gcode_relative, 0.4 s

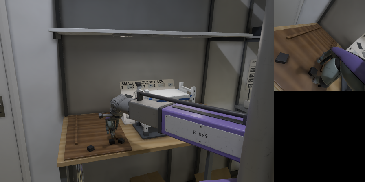R 641 430 68, 0 0 -100, 96 30 0, 40, tips 15 20 122, 21 75 123, 4 75 123, -13 75 119, -27 77 107. Base. Camera -302 411 544, 96 -12 -25, -12 -99 1

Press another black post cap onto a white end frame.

G91 G1 X0.6 Y0.0 Z-22.5 A0.4 B0.1 C0.5 S39.6
